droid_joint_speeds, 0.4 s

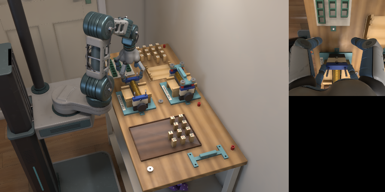R joints 35 -81 5 124 -4 48 94, 401 141 104, 0 6 -100, 71 -71 -4, 113, tips 0 -70 158, 69 0 158, 0 63 158, -63 0 158. Torso joints 589. Base. Camera 73 -1135 1141, 22 70 -68, 95 -31 0

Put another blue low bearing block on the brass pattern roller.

[0.00, 0.00, 0.01, 0.01, 0.00, -0.02, 0.00, 0.37, 0.000, 0.000, 0.000, 0.000, 0.000, 0.000, 0.000, 0.020, 0.004, -0.019, 0.000, 0.004, 0.000, 0.000, 0.000, 0.000]
